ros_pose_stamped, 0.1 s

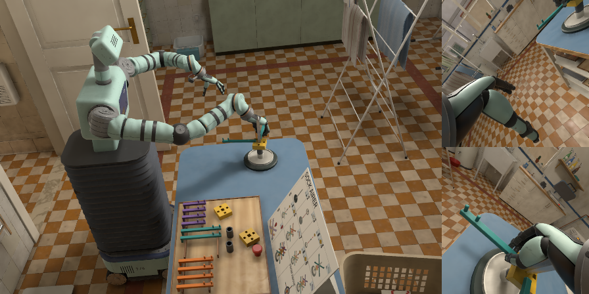R 715 -101 118, 3 4 -100, 96 -28 2, 7, tips 13 29 104, 19 48 105, 5 49 105. L 505 242 150, 0 0 -100, -100 0 0, 81, tips 13 10 103, 18 -89 104, 3 -90 105. Base. Camera 599 -1639 1256, -4 79 -61, 99 -3 -10
right_pose: {position: {x: 0.7145, y: -0.1005, z: 0.1175}, orientation: {x: -0.801, y: -0.598, z: -0.025, w: 0.009}}
right_gripper: {position: 0.0070}
right_thumb: {thumb_x: 0.0127, thumb_y: 0.0291, thumb_z: 0.1041}
right_index: {index_x: 0.0194, index_y: 0.0483, index_z: 0.1055}
right_middle: {middle_x: 0.0050, middle_y: 0.0490, middle_z: 0.1046}
left_pose: {position: {x: 0.5055, y: 0.2422, z: 0.1497}, orientation: {x: 0.707, y: -0.707, z: 0.000, w: 0.002}}
left_gripper: {position: 0.0806}
left_thumb: {thumb_x: 0.0127, thumb_y: 0.0103, thumb_z: 0.1033}
left_index: {index_x: 0.0178, index_y: -0.0890, index_z: 0.1043}
left_middle: {middle_x: 0.0035, middle_y: -0.0895, middle_z: 0.1052}
base: {forward: 0.0000, left: 0.0000, turn_left: 0.000}

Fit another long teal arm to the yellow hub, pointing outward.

right_pose: {position: {x: 0.7146, y: -0.1009, z: 0.1172}, orientation: {x: -0.801, y: -0.598, z: -0.025, w: 0.009}}
right_gripper: {position: 0.0000}
right_thumb: {thumb_x: 0.0147, thumb_y: 0.0424, thumb_z: 0.0994}
right_index: {index_x: 0.0181, index_y: 0.0394, index_z: 0.1024}
right_middle: {middle_x: 0.0048, middle_y: 0.0437, middle_z: 0.1021}
left_pose: {position: {x: 0.5055, y: 0.2421, z: 0.1497}, orientation: {x: 0.707, y: -0.707, z: -0.001, w: 0.001}}
base: {forward: -0.0001, left: 0.0003, turn_left: 0.000}
